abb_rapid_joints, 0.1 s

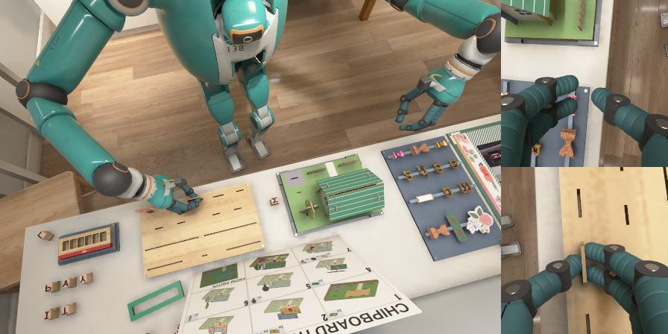R joints 17 68 -14 102 90 -68 32, 424 -340 844, 22 46 -86, 96 -28 9, 0, tips 0 -9 145, 12 7 147, -12 7 147. L joints 53 50 -19 83 79 -96 14, 539 256 951, 10 -41 -91, -96 21 -20, 11, tips 0 15 145, 12 -13 147, -12 -13 147. Torso joints 483. Base. Camera 657 -251 1524, -33 14 -93, 47 88 -3
T_ROB_R: MoveAbsJ [17.5,67.7,-13.9,102.3,89.5,-68.5,32.3], vmax, fine, tool0;
T_ROB_R: g_MoveTo 0.0;
T_ROB_R: Set_thumb [0.0,-9.1,145.3];
T_ROB_R: Set_index [11.5,6.8,146.6];
T_ROB_R: Set_middle [-11.5,6.7,146.6];
T_ROB_L: MoveAbsJ [53.5,49.7,-19.1,82.7,79.4,-96.3,13.8], vmax, fine, tool0;
T_ROB_L: g_MoveTo 11.3;
T_ROB_L: Set_thumb [0.0,15.0,145.5];
T_ROB_L: Set_index [11.5,-13.5,146.5];
T_ROB_L: Set_middle [-11.5,-13.5,146.6];
Set_torso [482.6];
Set_base [0.0,0.0,0.0];

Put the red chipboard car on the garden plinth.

T_ROB_R: MoveAbsJ [17.6,68.3,-13.3,102.9,90.0,-68.9,32.8], vmax, fine, tool0;
T_ROB_R: Set_thumb [0.0,6.2,136.9];
T_ROB_R: Set_index [11.5,-5.0,140.4];
T_ROB_R: Set_middle [-11.5,-5.0,140.2];
T_ROB_L: MoveAbsJ [53.4,49.8,-19.1,82.7,79.4,-96.3,13.9], vmax, fine, tool0;
T_ROB_L: g_MoveTo 11.6;
T_ROB_L: Set_thumb [0.0,14.4,145.4];
T_ROB_L: Set_index [11.5,-13.9,146.5];
T_ROB_L: Set_middle [-11.5,-13.6,146.6];
